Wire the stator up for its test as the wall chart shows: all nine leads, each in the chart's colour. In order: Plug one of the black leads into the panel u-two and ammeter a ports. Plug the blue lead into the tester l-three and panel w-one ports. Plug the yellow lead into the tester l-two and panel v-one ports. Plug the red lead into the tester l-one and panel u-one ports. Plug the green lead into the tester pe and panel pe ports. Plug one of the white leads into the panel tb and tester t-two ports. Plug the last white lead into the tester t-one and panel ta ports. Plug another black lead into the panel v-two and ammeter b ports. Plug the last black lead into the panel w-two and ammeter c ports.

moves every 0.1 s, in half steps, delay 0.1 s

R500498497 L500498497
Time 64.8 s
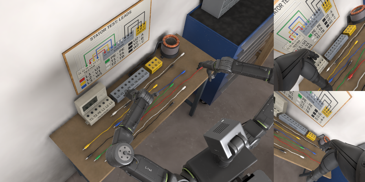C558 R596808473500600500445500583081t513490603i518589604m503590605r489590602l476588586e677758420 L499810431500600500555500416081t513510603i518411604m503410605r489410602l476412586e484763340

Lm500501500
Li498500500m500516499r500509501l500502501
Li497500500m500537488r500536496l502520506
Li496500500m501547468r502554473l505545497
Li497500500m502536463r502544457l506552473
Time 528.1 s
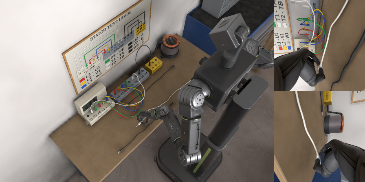C558 R620874541537573557418498557002t515528591i515548592m506538553r492535547l482535542e691810499 L505871427451575455570503429002t515472591i516452592m506462553r492465547l482465543e566822360

R400460443501470524500 L437438491530486497500r500499499
R400460443501468524500 L437440491532486498500
R400460443500468526500e476524498 L440444491532486498500
R402460445501468524500e473526501 L440448488530486497500
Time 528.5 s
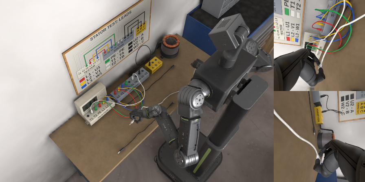C558 R602867531516577562410485541002t515528591i515548592m506538553r492535547l482535542e689814497 L494861425457583466577514437002t515472591i516452592m506462553r492464547l482465543e561820357

R400460443500470526500e469530499 L442454487530484497500t502484490
R400460443500470526500e464530495 L441460485532484496500
R400460443497470525500e460532498 L441464482531486494500
R400462443493470523500e454532503 L443468481531486494500i503514490
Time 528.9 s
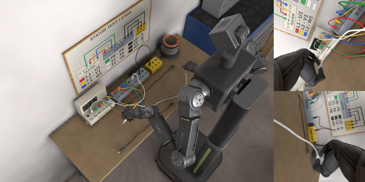C558 R583860521492577563407471524002t515528591i515548592m506538553r492535547l482535542e683819496 L483853424462590479583523449002t514472590i516452592m506462553r492464547l482465543e557818355

R400464443486472521500e446534506 L443470481531486494500
R402464442476476518500e439534512 L443470481531484494500
R404464441469478516500e429534517 L443470481529484495500
R405466439463478514500 L445470482529484495500
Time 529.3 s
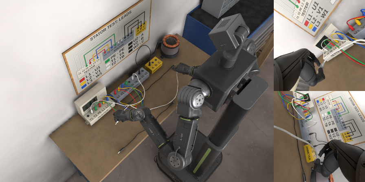C558 R564854510474581553409462513002t515529591i515548592m506538553r492535547l482535542e673825496 L473848421468594494588528461000t515469589i516455591m506462553r492464547l482465543e553816353

R405466439461478512500t503519487i504483487r500501500 L445472482531486494500t502489494i502511494
R406468441460480511500 L445472482531486494500
R421472450467484510500i504482487 L453476485526488495500t500498503i500500503m500501509r500502509l501503507
R454482470479490506500t504521485i505481485 L474484492516492498500
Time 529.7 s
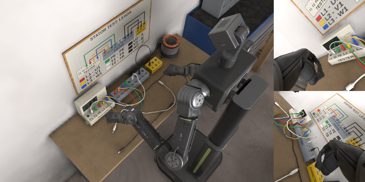C558 R547848499463588529410458511000t515535589i516542590m506538553r492536547l482535542e659831499 L463843418472595509592530475000t515467589i517459589m506462553r492464547l482465543e549815353

Rt504521484i505481484 Lt500497501
Rt504522483i505481483 L503496500t501494496i501506496m500500502r500500501l500500501
Rt504521483 Lt501494496i501507495m500500497r500500497l500500498
Rt503517487i504485487m500500498r500501498l500501499 Lt500498498i500504498m500500497r500500497l501500498
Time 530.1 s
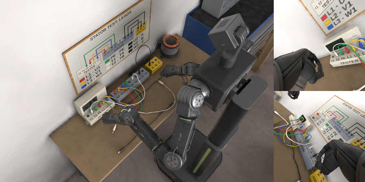C558 R543847496461589523410457511000t515536590i516542591m506538553r492536547l482535542e653833500 L460842417472595513593530479000t514465591i517457592m506463562r492466555l482468550e548815354

Rt502512491i503489491 Ll501500498
Rt501507495i502494495l500501499 Lm500500497r500500498l500499498
R501502502504498499500t501504496i502496497l500500499 L503502500497500502500t501499499i501502499m500500498l500500499
R504512505512488496500t500499498i501502499m500500502r500499502l500499501 L508510504485500509500t501502499i500497499m499500500r499500500l500500501
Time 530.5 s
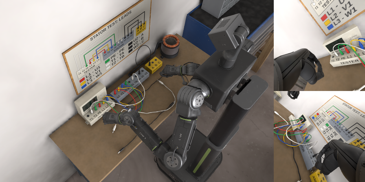C558 R543847496460589523410457511000t515535590i516542590m506538551r492537545l481536541e653833500 L460842417472595513593530479000t514466590i516458592m506463558r492466552l483467547e548815354

R503524510522478493500t499490500i499511501m500499505r500497507l501497504 L513520507474498515500t500507500i499491500m500500504r500500503
R504530515528470491500t499486501i496516502m500499507l501497507 L514524512466498521500t500509501i498488500m500500505
R504532515530468490500t500489502 L514528512463498521500t500507501i498491501r500499503l500500502
R504532515530468490500i498506501m500500505 L514530512462500519500i499496500r500500502
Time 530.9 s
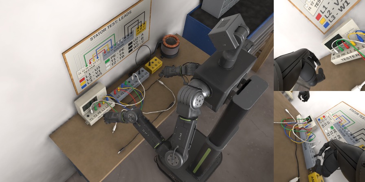C558 R543851498461587530408461493008t514525590i516554591m506537557r492534551l482533546e653831506 L462845418463593497590535474005t514473591i515448592m506463561r492466554l483467548e550819357

R504532515528470491500t500499500i499500500m500500505r500500502 L515534509462500517500
R503532513528468491500t500501500l500500501 L513536510460500511500l500500501
R504532515530468490500r500500502l500500501 L513540510458500505500
R504532515530470490500i500499500r500500502l500500501 L513542510458500497500
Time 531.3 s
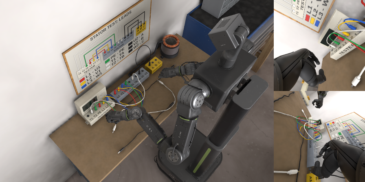C558 R543856500460584537409469471012t514522590i515556592m506537562r492534553l482533548e652827515 L463851419455586478587537466008t515475591i515446592m505463562r492466555l482467550e552824363

R504532515528470491500t500501500i500499500l500500501 L513546510460500491500e474512528
R503532513528470491500t500501500i500499500 L510548510462500484500e472512532
R503534513528468491500 L509550508464500480500e480520543
R504540515530468490500t500501500i500499500 L508556507464498477500e494528558
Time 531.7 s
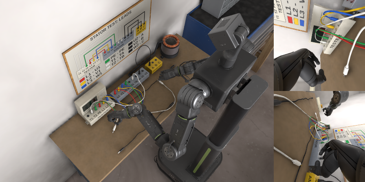C558 R543863504456578545417484447010t514523590i515555592m506537562r492534555l482533549e650823523 L465860420459579454588521458008t515476591i515446592m505463562r492466555l482467550e549826368

R504546515527472489500 L509562508467498477500e507532565
R504560512521478491500 L508570507475500484500e514526560
R505562506514484495500 L506566505485500491500
R503544500 L506544501494500495500
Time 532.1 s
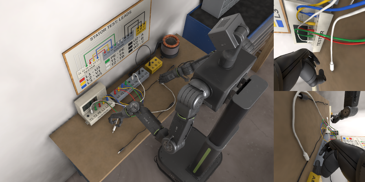C558 R543872506453573550426498433009t514524590i515555592m506537562r492534555l482533549e647820528 L466872421469573439590502456008t515476591i515446592m505463562r492466555l482467550e549831379

hold
L502504499
hold
hold
R502508499 L502502499512500496500
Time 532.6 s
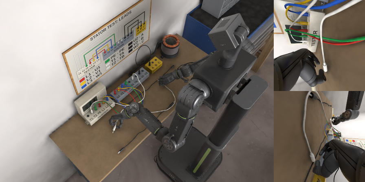C558 R543876506452572550428500431009t514524590i515554592m506537562r492534555l482533549e646820527 L467876421470572438590500456008t515476591i515446592m505463562r492466555l482467550e550832382

R500518497 L502504499524500489500
R500522497 L502508496532500486500
R500522497 L502510496532500486500
R500520497 L500514497525500490500
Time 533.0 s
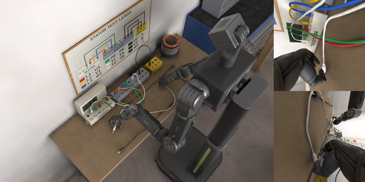C558 R543878506452573550428500431009t514524590i515554592m506537562r492534555l482533549e646821526 L467877422473579444590500456008t515476591i515446592m505463562r492466555l482467550e550832380

R500518500 L502516499515500493500
R500510500 L503512500508500497500
L503506500
hold
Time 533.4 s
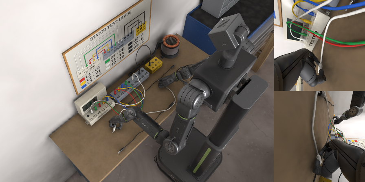C558 R543882506452573550428500431009t514524590i515554592m506537562r492534555l482533549e645823524 L467880422479587456590500456008t515476591i515446592m505463562r492466555l482467550e550831378

Rt501503499i501497499m500500499r500500499
Rt501505498i501494498m500500497r500500498l501500498
Rt501506498
Rm500500497r500500497
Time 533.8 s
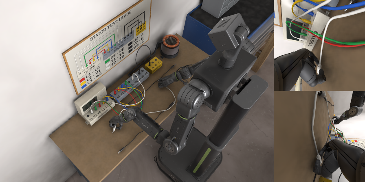C558 R543882506452573549428500431006t514526589i515553591m506537561r492534554l482533549e645823524 L467881422479588457590500456008t515476591i515446592m505463562r492466555l482467550e551831378

Rt500496502i499504502m500500502r500500502l500500502
Ri499505502m500500502r500500502l500500502
Rt500495502i499506502
Rt500496502m499500501r500500501l500500501 L502498499
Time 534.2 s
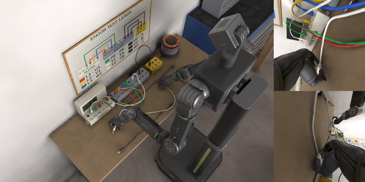C558 R543882506452573550428500431005t515527589i515552591m506537561r492534555l482533549e645823524 L467881422479588457590500456008t515476591i515446592m505463562r492466555l482467550e551831378

Rt500496502
Rm500500501
hold
L503498500
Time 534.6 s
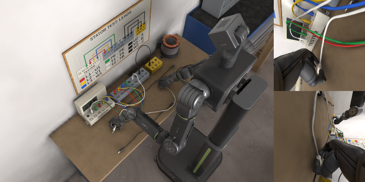C558 R543882506452573550428500431009t514525590i514556592m505537562r492534555l482533550e645823524 L467880422479588457590500456008t515476591i515446592m505463562r492466555l482467550e551831378

Lt500495500i501505500
R501498502i500500501 L502496499
R501496502 L502496499i501505500
Lt500500499i500503500
R502492499t501499501i500499500 L502494499t501494496i501508496m500500499r500500499l500500499
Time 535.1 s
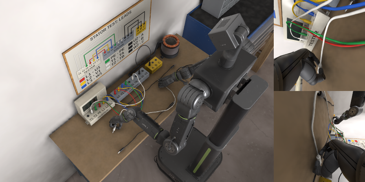C558 R543882506452573550428500431011t514523591i514556593m505537562r492534556l482533550e645823525 L467880422479588457590500456003t515472591i515450592m505463562r492466555l482467550e551831378

R503486498t501500500i500498499 L502486499t502485490i503515489m500500497r500500497l500500498
R505476496t500502499 L502474499t503478485i505520484l501500498
R506466495 L503464500m500500497l501500498
R508468494 L503468500t503477484i505521484m500500497r500500498l501499498
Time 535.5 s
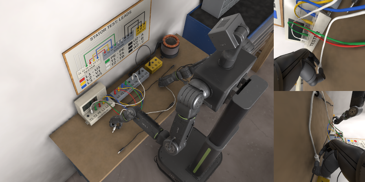C558 R543879506452573550428500431011t515523591i514554592m506537562r492534556l482533550e645822525 L467878422479588457590500456002t515472590i515452591m506463560r492466553l482467548e550831377

R506480495 Lr500500498l500500498
L502492499t503477484m500500497r500500498l500500498
Li505522483r500500498l500500498
hold
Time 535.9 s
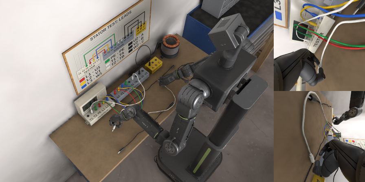C558 R544875505452573550428500431009t515524591i515554592m506537562r492534556l482533550e646821527 L467874422479588457590500456002t515471591i515452592m506463557r492466551l483467546e550831377

Lt503477483m500500498r500500498l500499498
hold
hold
Lm500499499r499499499l500499499
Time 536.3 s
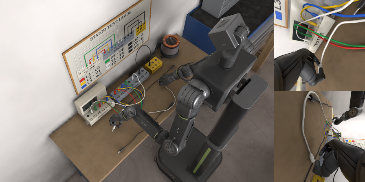C558 R544875505452573550428500431009t515524591i515554592m506537562r492534556l482533550e646821527 L467874422479588457590500456001t515471591i516452592m506463554r492467549l482466544e550831377

R503498498
hold
hold
Lr500499499
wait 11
R497516502
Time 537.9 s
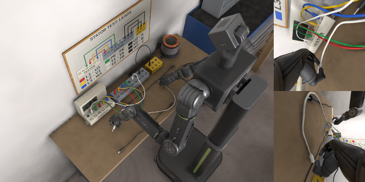C558 R544875505452573550428500431009t515524591i515554592m506537562r492534556l482533550e647821527 L467874422479588457590500456002t515471591i516452592m506462553r491465547l482465543e550831377

R494530505
R494534505502500499500
R497526502
R500516500
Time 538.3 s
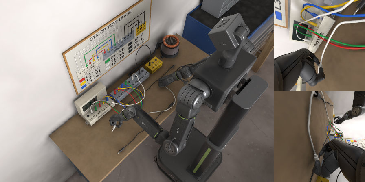C558 R543880506453573550428500431009t515524591i515554592m506537562r492534556l482533550e645822525 L467874422479588457590500456002t515471591i516452592m506462553r491465547l482465543e550831377

hold
hold
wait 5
R503498500
R503490500
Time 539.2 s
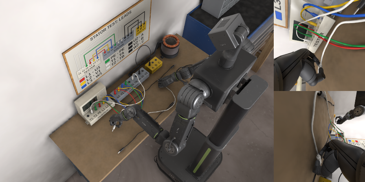C558 R543882506453573550428501431009t514524591i515554592m506537562r492534556l482533550e645823524 L467874422479588457590500456002t515471591i516452592m506462553r491465547l482465543e550831377

R503480500
R505470496
R508466494
R507474492
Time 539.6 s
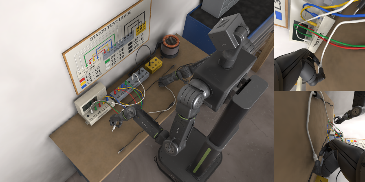C558 R543878506453572550428501431009t514524591i515554592m506537562r492534556l482533550e645822526 L467874422479588457590500456002t515471591i516452592m506462553r491465547l482465543e550831377

hold
R503496498
hold
hold
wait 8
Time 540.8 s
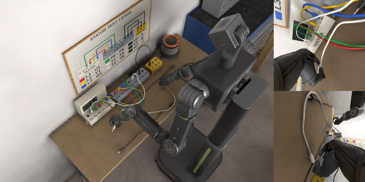C558 R544876505453573550428501431009t514524591i515554592m506537562r492534556l482533550e646821527 L467874422479588457590500456002t515471591i516452592m506462553r491465547l482465543e550831377

hold
R500514503498500501500t500499500i500502500
R496528505500500503500
R496532505
R498526501
R500514500
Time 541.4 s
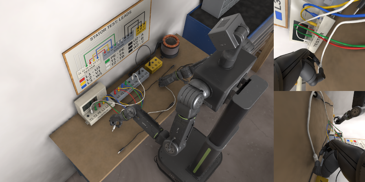C558 R543879506452572550428500431010t514523591i515556592m506537562r492534556l482533550e646822525 L467874422479588457590500456002t515471591i516452592m506462553r491465547l482465543e550831377

hold
hold
hold
Rt500505500i500495500
hold
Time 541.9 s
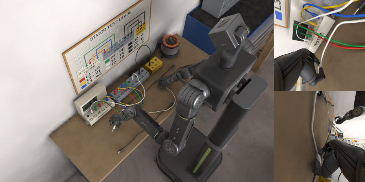C558 R543881506452572550428500431011t514523591i515556592m506537562r492534556l482533550e645823524 L467874422479588457590500456002t515471591i516452592m506462553r491465547l482465543e550831377

Ri500495500
Ri501495500
Ri501495500
Rt500499500i500499500
